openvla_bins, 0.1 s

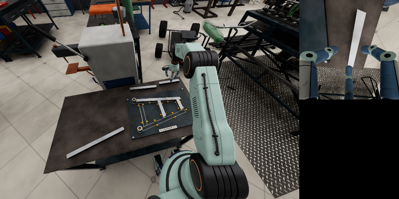R 191 -196 877, 0 56 83, 17 -81 56, 60, tips 0 -38 146, 33 19 146, -33 19 147. Base. Camera 1510, 0 -56 -83

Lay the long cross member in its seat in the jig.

119 127 132 128 116 109 108 128 128 128 128 128 128 128 128 128 128 128 128
